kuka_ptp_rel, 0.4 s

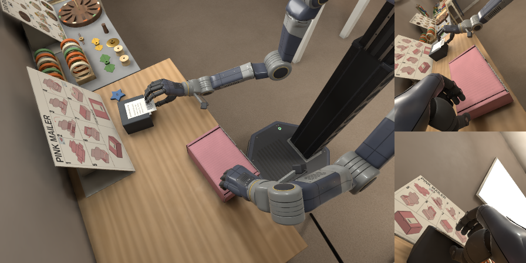R joints 2 14 23 61 -28 35 23, 639 -339 82, 92 -15 -37, 37 -6 93, 30, tips 15 24 124, 21 69 125, 4 69 125, -12 69 122, -27 71 109. L joints 13 45 -17 71 50 -101 -64, 545 121 128, 0 0 -100, -18 98 0, 24, tips 16 -27 124, 21 -66 125, 4 -66 125, -12 -67 122, -28 -69 110. Torso joints 598. Base. Camera 728 247 832, -21 -44 -87, -87 50 -5

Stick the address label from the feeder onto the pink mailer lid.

R: GRIP(18.1)
R: SET_thumb({thumb_x 0.2, thumb_y 4.7, thumb_z 0.0})
R: SET_index({index_x 0.0, index_y -4.6, index_z 0.0})
R: SET_middle({middle_x 0.0, middle_y -5.9, middle_z 0.0})
R: SET_ring({ring_x 0.0, ring_y -7.9, ring_z 0.1})
R: SET_little({little_x -0.1, little_y -5.9, little_z 0.0})
L: GRIP(24.2)
